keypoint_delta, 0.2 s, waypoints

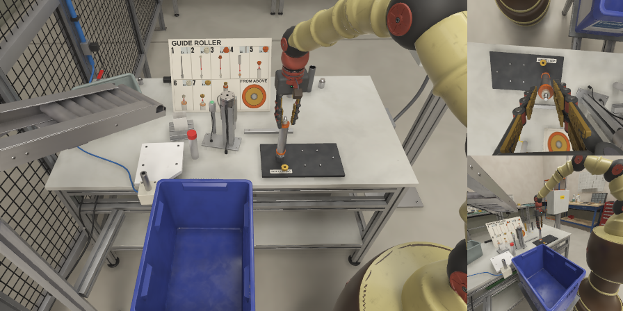R 163 752 813, 0 100 -1, -99 0 -12, 34. Base. Camera 976, -1 75 66, 100 1 0

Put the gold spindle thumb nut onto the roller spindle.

R508508468499500512491498501 B500500500
